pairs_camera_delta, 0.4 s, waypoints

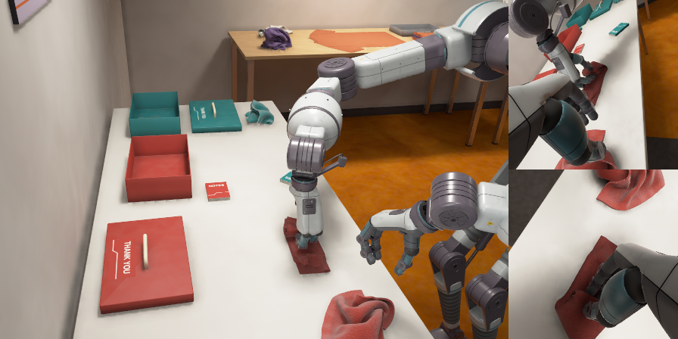R 136 164 1281, -8 43 90, 7 90 -43, 12, tips 21 41 153, 30 74 155, 6 74 154. L 299 205 1059, -3 88 47, 68 36 -64, 41, tips 22 -27 153, 29 -89 155, 6 -89 154. Base. Camera 789, 2 -88 -47

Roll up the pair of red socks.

R: position x=+1 y=+2 z=-4 rotation rx=-3.3 ry=+0.1 rz=-0.3 grip=+6 thumb thumb_x=+0 thumb_y=-4 thumb_z=+0 index index_x=+0 index_y=+4 index_z=+0 middle middle_x=+0 middle_y=+5 middle_z=+0 | L: position x=+0 y=+0 z=+0 grip=-1 thumb thumb_x=+0 thumb_y=+0 thumb_z=+0 index index_x=+0 index_y=+0 index_z=+0 middle middle_x=+0 middle_y=+0 middle_z=+0 | base forward=+0 left=+0 turn_left=+0.0
